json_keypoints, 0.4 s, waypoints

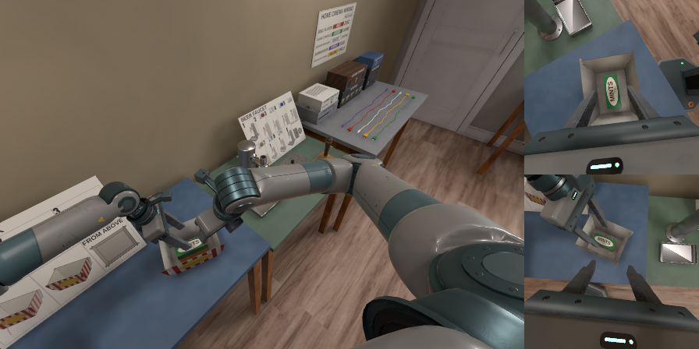R 505 -95 229, 37 15 -92, 28 -96 -5, 75. L 607 -3 119, 0 -37 -93, -100 1 0, 74. Base. Camera 130 -40 786, 64 -34 -69, -47 -88 0
{"right": {"points": [460.3, -113.4, 339.1, 491.7, -49.3, 231.5, 518.2, -140.4, 227.0]}, "left": {"points": [607.0, 41.2, 230.4, 560.1, -3.1, 119.0, 653.6, -3.9, 119.1]}, "base": [0.0, 0.0, 0.000]}

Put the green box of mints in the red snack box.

{"right": {"points": [460.8, -113.6, 339.5, 491.5, -49.2, 231.9, 518.0, -140.3, 226.9]}, "left": {"points": [586.6, 92.3, 306.7, 540.7, 47.2, 195.1, 634.3, 47.9, 195.6]}}
